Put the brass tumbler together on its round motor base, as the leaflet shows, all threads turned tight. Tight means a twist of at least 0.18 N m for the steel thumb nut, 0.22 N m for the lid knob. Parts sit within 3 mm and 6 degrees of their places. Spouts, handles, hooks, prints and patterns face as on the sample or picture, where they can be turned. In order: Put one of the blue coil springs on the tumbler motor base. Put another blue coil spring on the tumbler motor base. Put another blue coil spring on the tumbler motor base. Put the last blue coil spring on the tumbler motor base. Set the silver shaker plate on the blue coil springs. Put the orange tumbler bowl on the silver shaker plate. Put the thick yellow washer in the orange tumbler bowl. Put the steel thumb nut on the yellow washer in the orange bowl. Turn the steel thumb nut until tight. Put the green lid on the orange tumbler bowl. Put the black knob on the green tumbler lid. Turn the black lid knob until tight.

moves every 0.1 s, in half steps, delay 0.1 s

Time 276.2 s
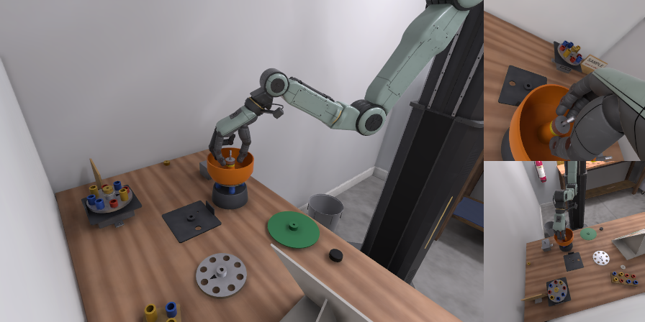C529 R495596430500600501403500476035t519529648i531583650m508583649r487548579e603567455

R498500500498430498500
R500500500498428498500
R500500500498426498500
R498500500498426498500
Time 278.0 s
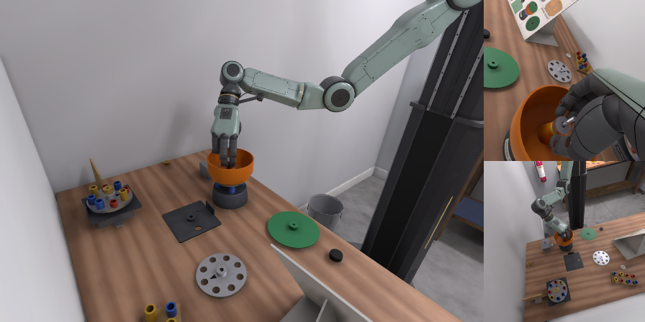C529 R494597430500600500487500401028t519531648i531579650m508579649r487548579e578551461

R500500502500504500500t500502501i499500500
R500500502500514500500t500503501i499501500m500501500
R502500502500526500500t500505500
R502500500500544500500t500506500
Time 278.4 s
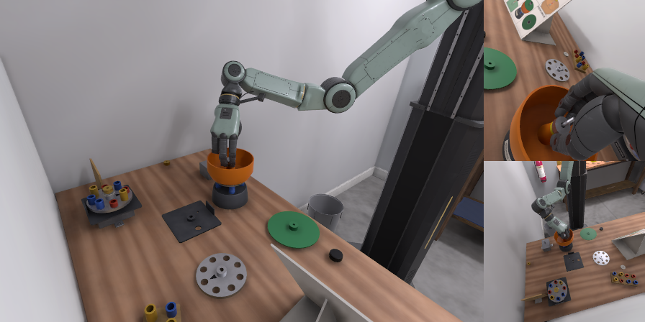C529 R494596430500600500478500402025t519534649i531578650m508578650r487548579e581554461

R500500500500556500500t501510497i499493498m500493498r500500499
R502500500500562500500t503521493i499487496m500486495r500500497
R502500498500562500500t504532487i498481494m499482493r500500496
R500500498500562500500t504531488
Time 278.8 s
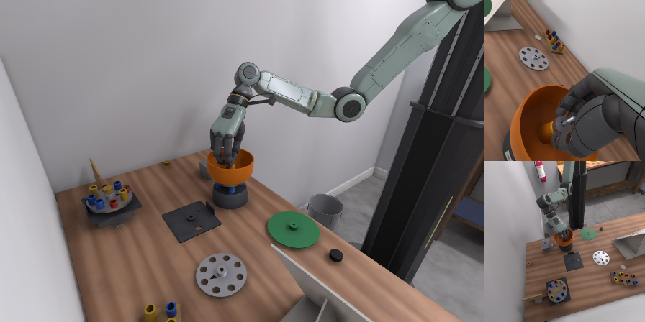C529 R494597430501600500444500417021t519537649i531578650m508577650r487548578e590560460

R500498498500562502500r500500496
R502498498502560502500
R500498498502554500500m500486494r500500497
R500498498500542500500r500501497
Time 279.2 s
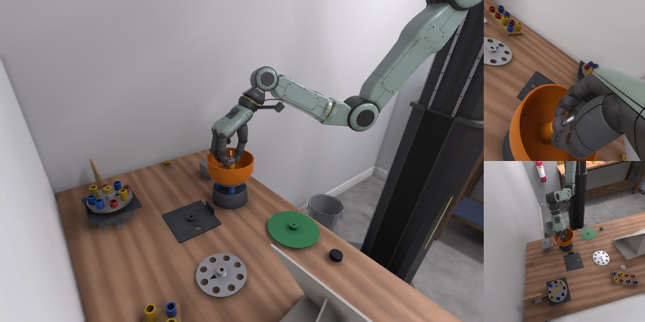C529 R494597430500600500410500456019t520538648i532577650m507574649r487548573e601567456

R500498500500528502500
R500498500500514500500t504531488r500501497
Rt503529489m500488495r500501497
Rt503523492i497486496m501490496
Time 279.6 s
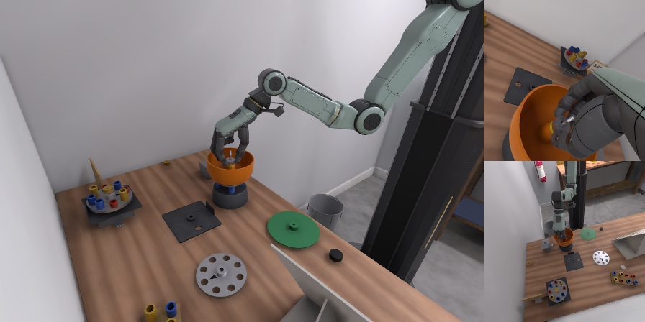C529 R495597430500600499404500473018t520538648i532576650m507574649r487549570e603567455

Rt503526491i496485495m500489496r500501498
Rt503525491r500502499
R498504500502506500500m500489496
R498508500502514500500t504529489i497483494m500488494
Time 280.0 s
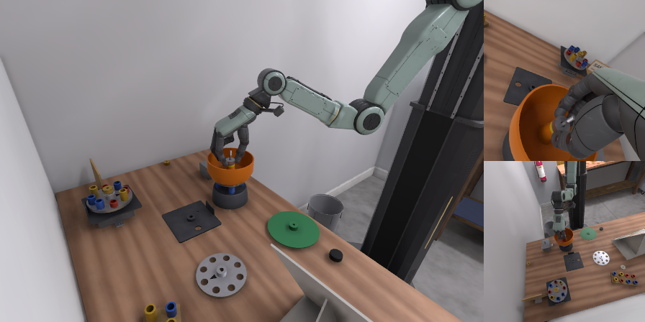C529 R495597430500600499404500473019t519537648i531577650m507574650r487551568e603567455

R500508500500528500500t504533487i497482494m500487494
R500508500500542500500t505537485i497480493m500485493
R500508500500532500500m500486494
R500508500500514500500
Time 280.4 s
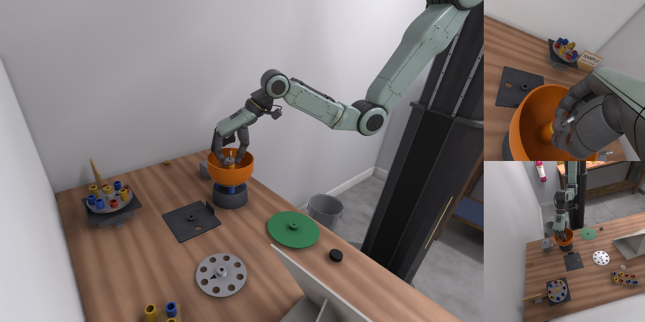C529 R494597430500600500400500493019t519537648i531576650m507574649r487552567e604568453

hold
hold
R498508500502526498500
R500508500502550498500
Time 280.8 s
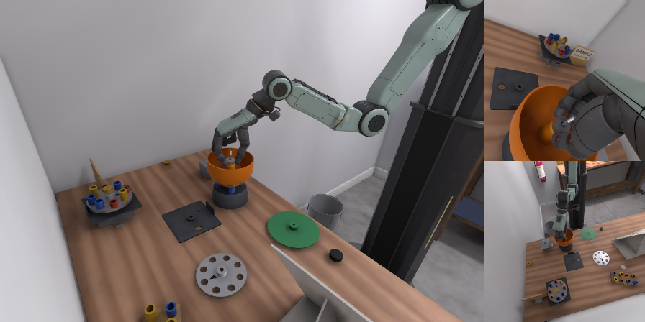C529 R494597430499600499400499502018t518537648i532575650m508574649r487552567e604568451

R500508500500536500500
R498508502500514500500
Rt509537485
hold
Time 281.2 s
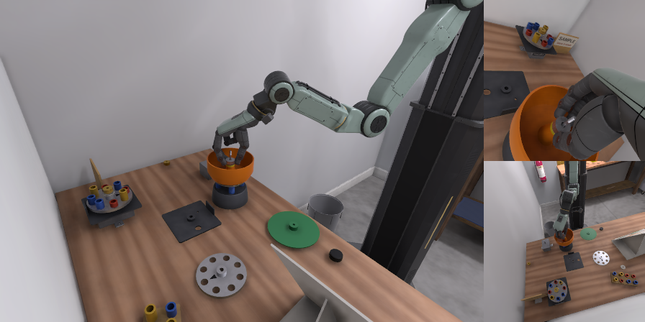C529 R494597429499600499403499523018t517537648i532575650m508574649r487552567e604567450

R498508502502504498500
R498508502502520498500
R500508502500536498500
R500508502500528500500
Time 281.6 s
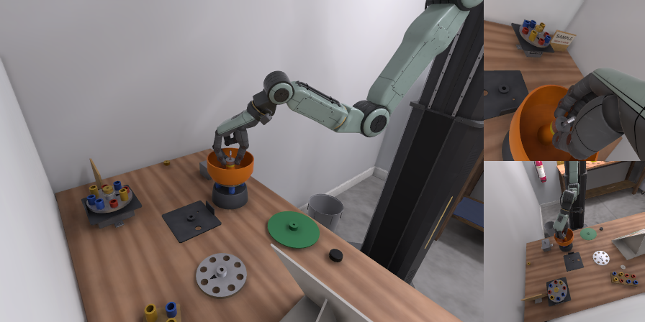C529 R494597429500600500406500533018t517537648i532575650m508574649r487552567e602566448

Rt510537484
hold
R498506502
R498506502502504498500
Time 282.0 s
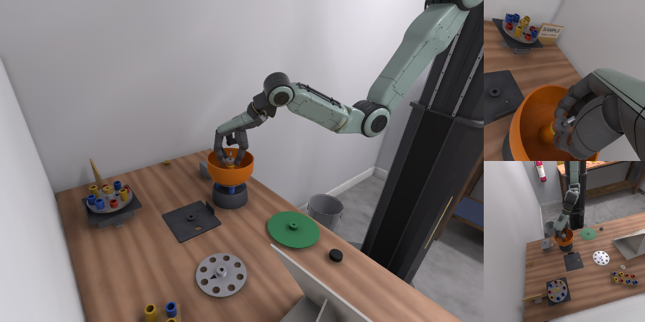C529 R495597429499600500409499540018t517537648i532575650m508574649r487552567e602566447

R498508502500516498500
R498506502500526498500t512537484i495480492
R498506502502520500500
hold
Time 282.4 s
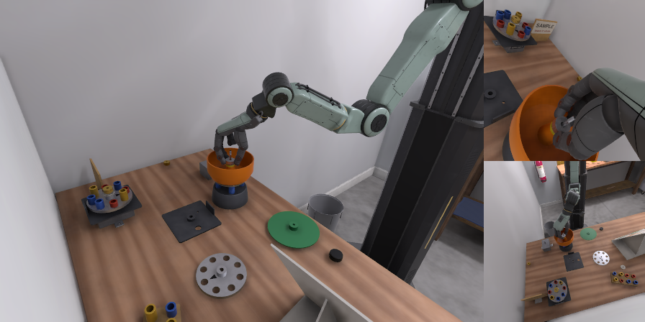C529 R495597429500600500413500549018t517537648i532575650m508574649r487552567e601565446

hold
R500508502500514498500
R498508500500524498500
R498506500500518498500
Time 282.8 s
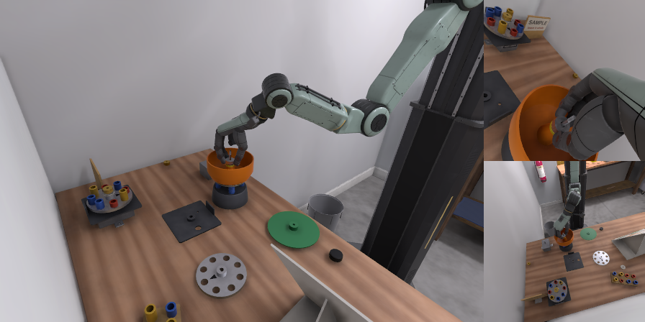C529 R495597430499600500417500555018t518537648i530576650m508573649r487552567e600564445

hold
hold
R498506502500486500500t510529490i498484495m500490496
R498508500500470500500t503510498i499495499m500496499
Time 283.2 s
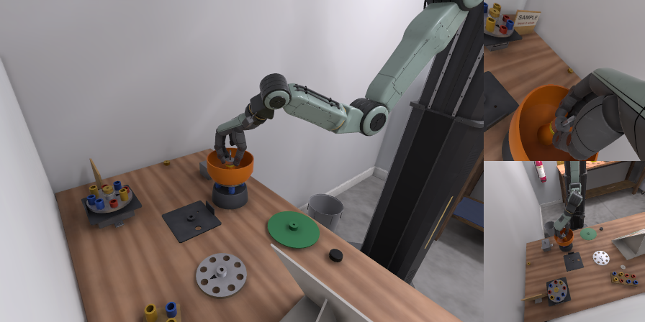C529 R495597430500600500421500561019t517537648i530576650m508573649r487552567e599564444

R498506500500466500500t499500500i500501500m500501500
R498506500500466500500t498500500
R500502500500476500500t498500500m500502500
R500496500500482500500t500500499i500501500
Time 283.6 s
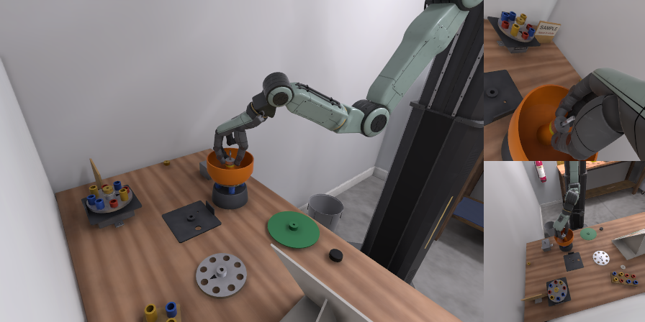C529 R494597430500600500408500538023t518534649i530578650m508574649r487552567e602566448

R500494500500472500500t500498499i500503500m500503500
R502496500500460500500t501494499i500507500m500508500r500499503
R500500502500472500500t502494500i500506500m500509500r500499506
Rt502497501i500503500m500505501r500499506
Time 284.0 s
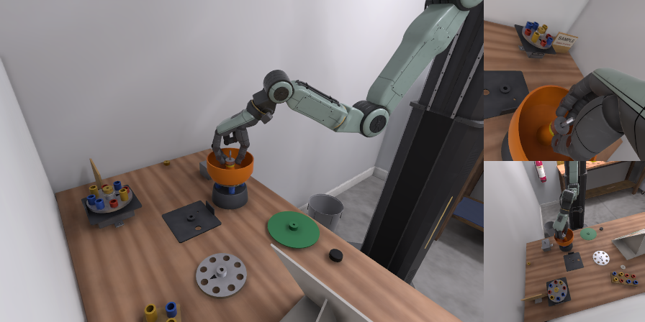C529 R494596430500600500402500519028t517532648i530581650m508578649r487552568e603567450

R500500500i500499500r500499507
Rm500499500r500499506
Rr500498505
hold
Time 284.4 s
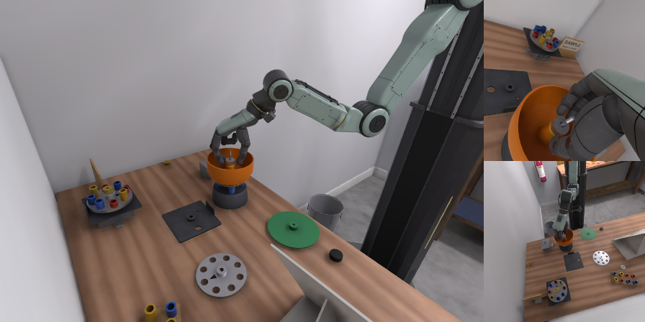C529 R494596430500600500401500515035t519529649i530583650m508583650r487550577e604567450

Rt500505500i501497500m500496500r500499502
Rt500506500i501495500
Rt500506500i500495500m500496500
Rt500505500i500495500m500495500
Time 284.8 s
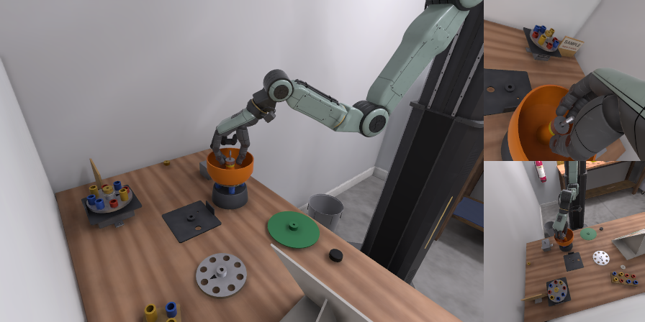C529 R494596430500600500401500515029t519532649i531581650m508580650r487548580e604567450

R500500500500502500500t500500499i500494500m500495500
R500502500i500499499m500495500
R500502500500508500500i499500499m500495500
R502504498500518498500t501509499i499495499m500498499r500500499
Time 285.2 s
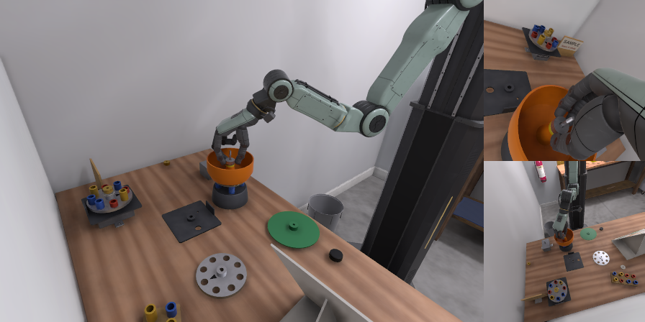C529 R494596430500600500401500517024t519533648i531577650m508575650r487548580e604567450

R502504498500530500500t502523494i498488497m500493496r500500497
R501504496500542500500t503531490i498483495m499489494r500500496
R500504498500536500500t505532488i497483494m499486493
R500504498502518500500t508534487i497481494m499484493r500500496
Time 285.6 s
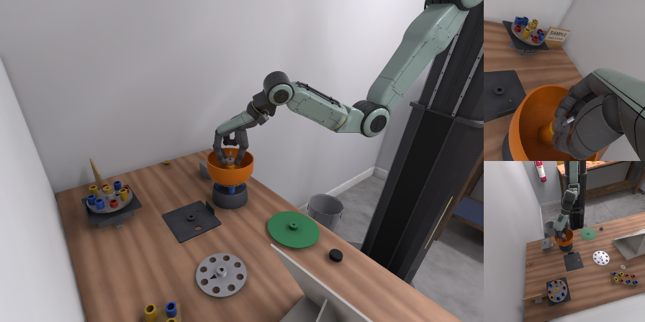C529 R494597429500600500409500541019t516537648i531576650m507575649r487548577e602566447

Rt510535486m500484493
Ri497481493r500500497
Ri496481493r500501497
R498504498500508498500
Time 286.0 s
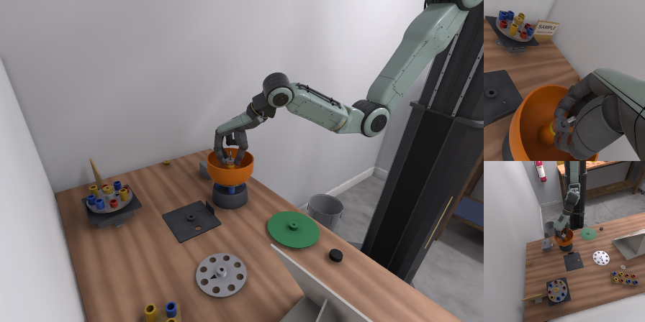C529 R494597429500600500411499545018t515538648i532575650m508574649r487548573e601566446

R498506498500522498500t511535486r500501497
R500506498500524500500
R500506498500514500500i496481493r500501497
Rt514535486
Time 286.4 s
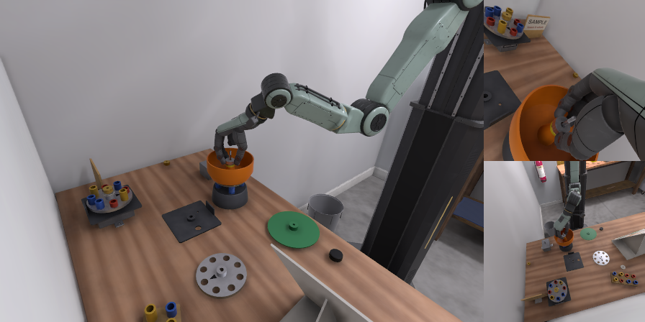C529 R494597429499600500417500556017t514538648i532575650m508574649r487550570e600564444

hold
Ri496480493r500502499
R498506498500508500500
R498506498500522500500t515536485
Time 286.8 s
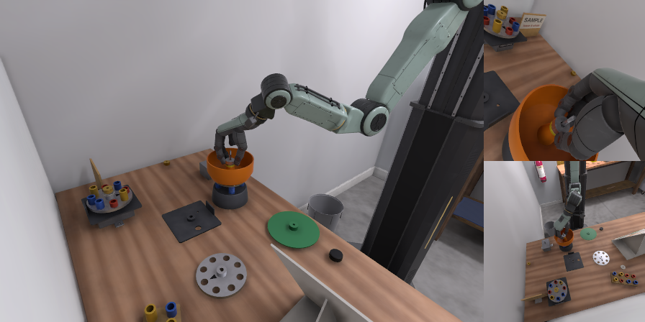C529 R495597429500600500418500557017t514538648i532575650m508573649r487551568e599564444

R497506496500524498500
R497506496502514498500
hold
hold
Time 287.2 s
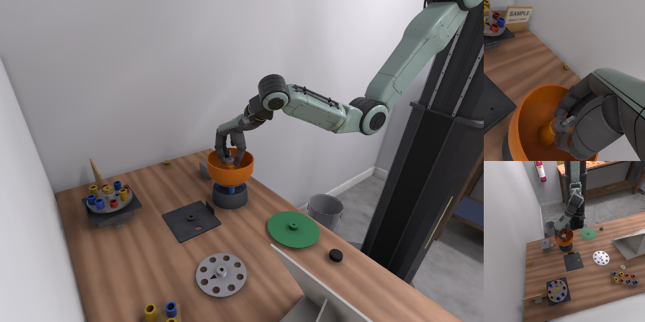C529 R495597429500600500426500567017t514538648i532576650m508573649r487552567e597563442

Rt513527490i497484494m499489495
Rt504509498i499494499m500496499
R495506497500498500500t499500500i499500500m500501500
Rt500499500i500501500
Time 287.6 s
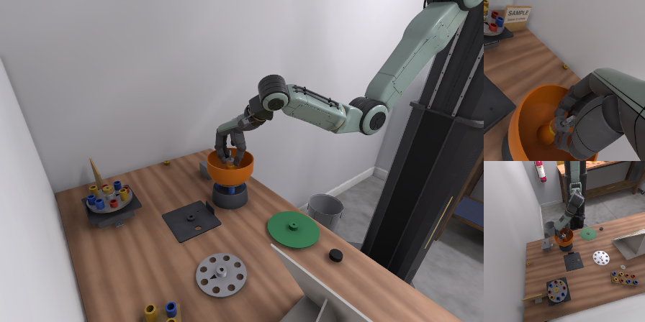C529 R495597429500600500426500568018t515537648i532576650m508573649r487552567e597562442

R498500498m500501500
R500494498500494500500t501500500i500501500m500501500
R500494498498466500500t501498500i500503500m500503500
R500496500498438500500t503494500i500506500m500507500r500498503
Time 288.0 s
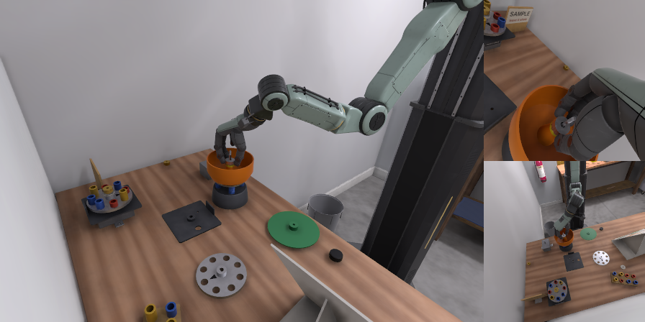C529 R494597429500600501425500566022t514535648i532577650m508575649r487552567e597563442

R500498502500450500500t505492500i500507500m500510500r500497507
R500498502500480500500t504495500i499504499r500497508
Ri499501500m500503501r500498508
R500502498t501500501r500499505
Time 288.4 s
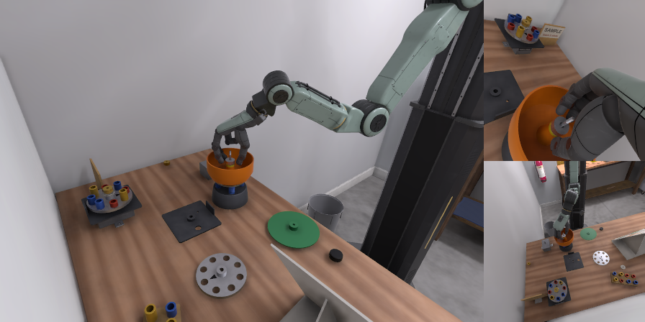C529 R494596429500600500408500538038t518528648i531584650m508585649r487549575e602566447

Rr500500504
hold
Rt501501500
R500500502
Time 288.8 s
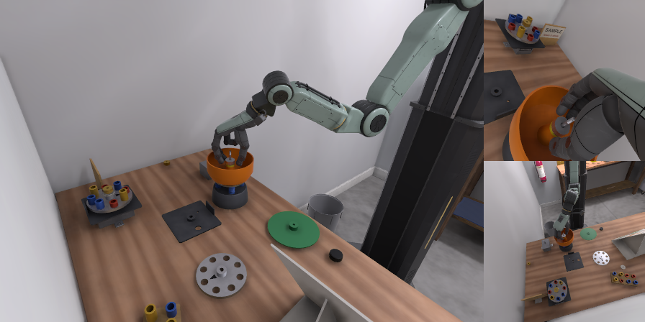C529 R494596429500600500408500539037t519528649i531584650m508584650r487548579e602566447

hold
hold
Rt500501500i500498500m500499500
Rt500504500i500494500m500495500
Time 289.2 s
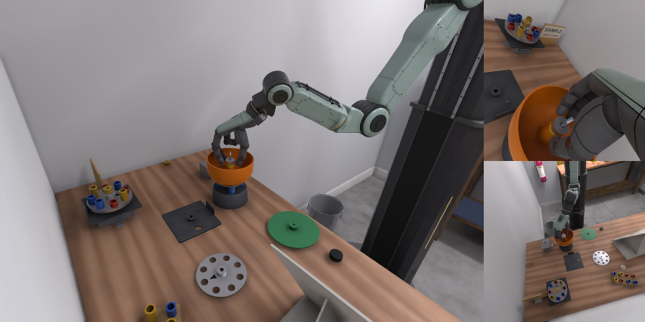C529 R494596429500600500408500539036t519529649i531584650m508584650r487549580e602566447

Rt500505500i500494500m500494500
Rt500505500i500493500m500494500
R500502500500502500500t500505500i500493500m500494500
R502502500500504500500t500504500i500499500m500494500
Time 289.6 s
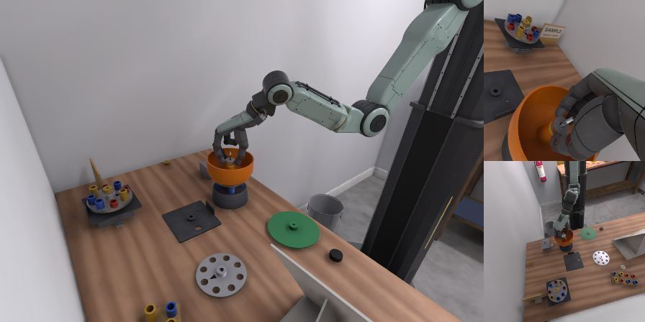C529 R494596430500600500408500539025t519533649i531578651m508578650r487549580e602566447

R502502500500514500500t500499500i500500499m500494500
R502504500500524500500t500502499i499494498m500499499
R500506498500534500500t502515496i498486497m500493497r500500498
R499504496500538500500t503531490i497481495m500488494r500500496
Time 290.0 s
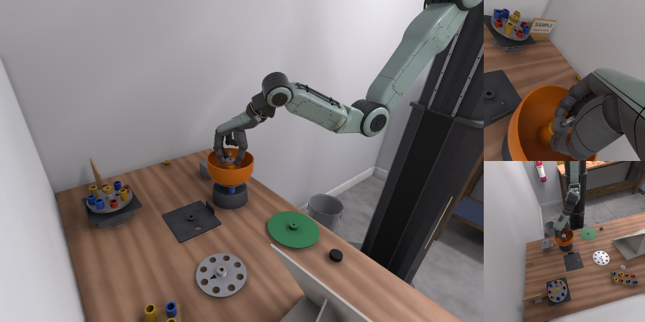C529 R494597430500600500416500555021t518534649i531576650m508574650r487549579e600564445

R500502498502526500500t506540484i496478492m499483492
R500502498r500500496
Rt510539484i496478492m499483492r500500497
R500502500i497477492r500500497
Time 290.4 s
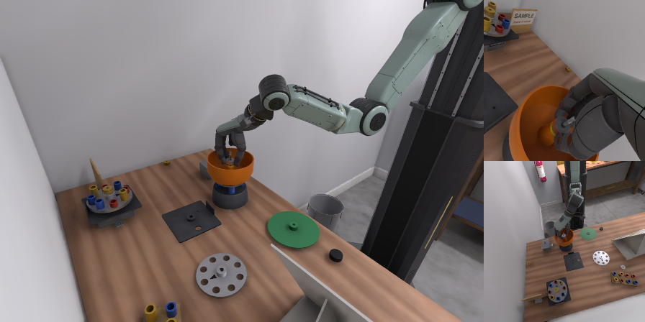C529 R494597429500600500423500564018t515537648i530575650m507573649r487549575e598563443

R500502500500502500500t511538484r500501497
R500504498500514500500
R497506496500522498500t511538484i495477491r500501497
R497506496500516498500
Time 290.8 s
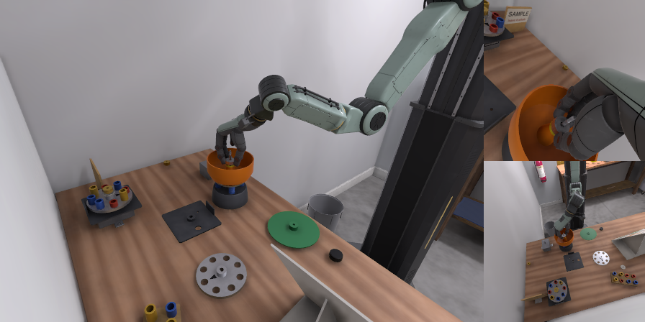C529 R495597429500600500428499569017t515537648i533574651m508572649r487550571e597563442

Rt513538484r500501497
hold
hold
R498506498500512500500t514539484r500501499
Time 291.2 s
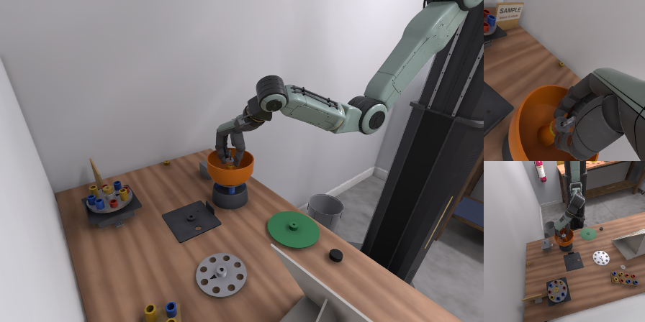C529 R494597429500600500431500572017t514537648i532574651m508572649r487551568e596561441

R498506498500522500500
R498506498500518498500t515539483
hold
Rt517539483
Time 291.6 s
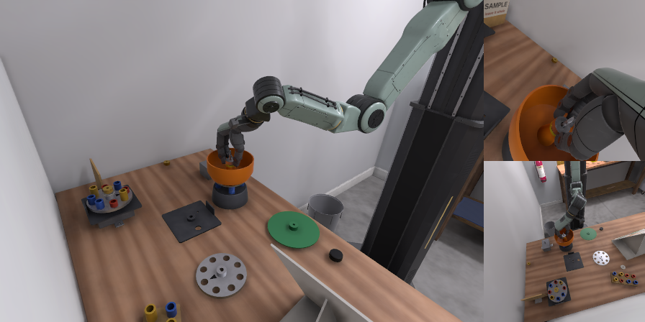C529 R494597429500600500439500579017t514537648i532574651m508572649r487551568e594560440

hold
hold
R497506496500510500500
R497506496500518500500
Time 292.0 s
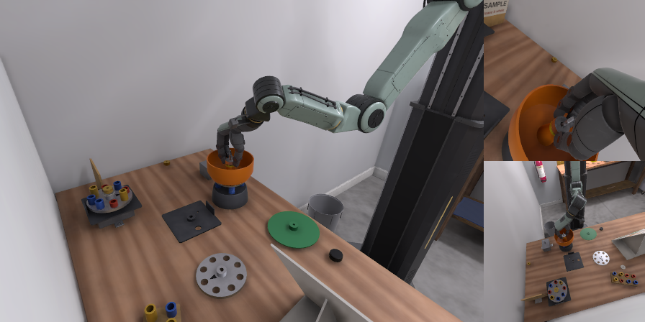C529 R495597429500600500441500581017t515537648i532574651m508572649r487552568e593559439

R497506496500514500500t517539483i495476490
hold
hold
R496506499498510498500t518539483
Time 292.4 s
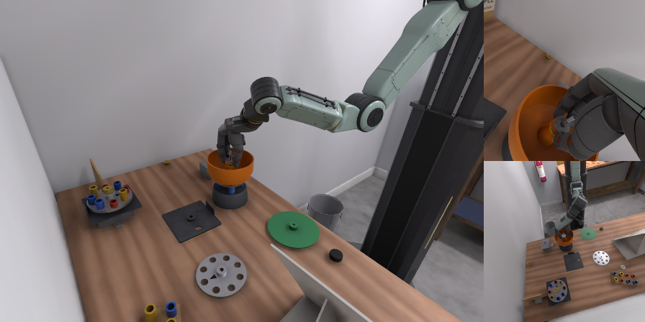C529 R495597429500600501446499584017t515537648i533574651m508572649r487551568e592558438

R496506499498518498500
R495506497500514500500
Rt519540482
hold
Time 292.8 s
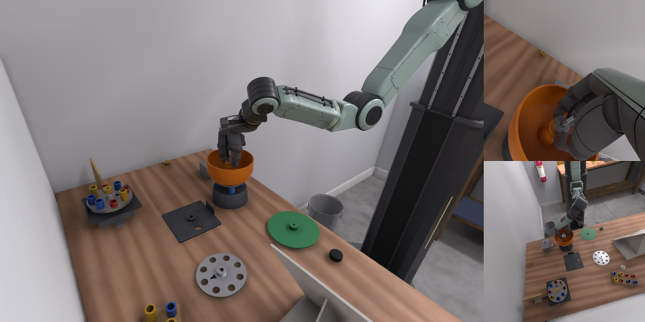C529 R495597429500600500453500588017t515537648i533574651m508572649r487552568e590557437

hold
Rt510521494i496487496m499492497
Rt499500500i500499500m500500501
Rt499499500i500500499m500501500
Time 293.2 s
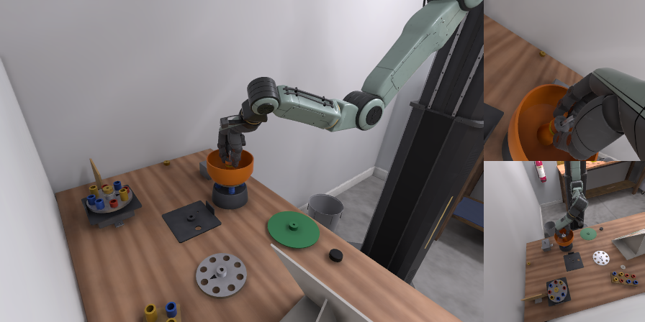C529 R495597429500600500453500588018t516536648i533575651m507572649r487552568e590557437

R496504499500500498500i500501500
R498500498t501500500m500501499
R500492498500492500500i500501500
R500492500498464502500t502496500i500505500m500505500r500500501
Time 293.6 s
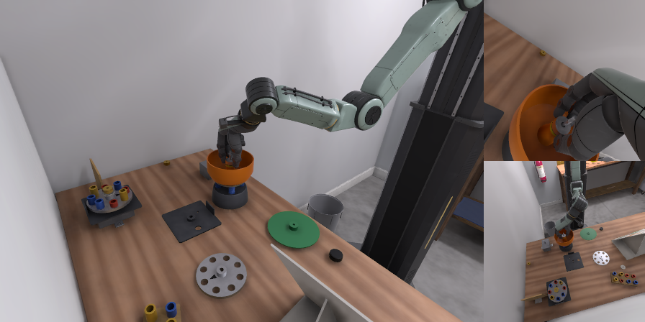C529 R494597429501600500451500587023t514534648i533576651m508575649r487552568e590557438

R500496500498438500500t504493500i499509499m501509500r500498505
R502498502500452500500t505492500i498509499m501511500r500499506
R500500502500482502500t503496500i498504499m500506500r500499506
Rt501500500m500501500r500499506
